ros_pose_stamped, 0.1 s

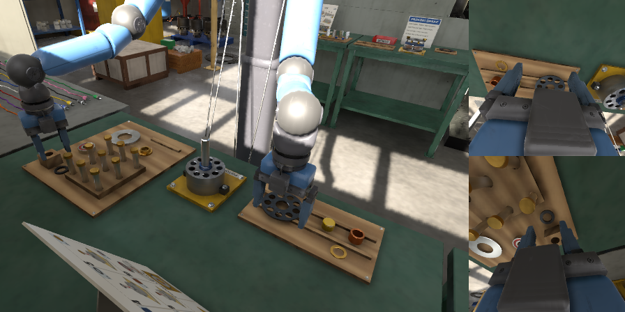R 660 -213 68, -1 0 -100, 97 -25 -1, 50. L 524 408 96, 0 0 -100, 0 -100 0, 94. Base. Camera 956 550 516, -71 -43 -55, -55 83 5
right_pose: {position: {x: 0.6601, y: -0.2128, z: 0.0681}, orientation: {x: -0.792, y: -0.610, z: 0.002, w: 0.003}}
right_gripper: {position: 0.0504}
left_pose: {position: {x: 0.5238, y: 0.4081, z: 0.0965}, orientation: {x: -1.000, y: 0.000, z: 0.000, w: 0.000}}
left_gripper: {position: 0.0940}
base: {forward: 0.0000, left: 0.0000, turn_left: 0.000}

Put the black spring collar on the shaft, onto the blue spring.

right_pose: {position: {x: 0.6603, y: -0.2127, z: 0.0647}, orientation: {x: -0.792, y: -0.610, z: 0.001, w: 0.000}}
left_pose: {position: {x: 0.5235, y: 0.4084, z: 0.0965}, orientation: {x: -1.000, y: 0.000, z: 0.000, w: 0.000}}
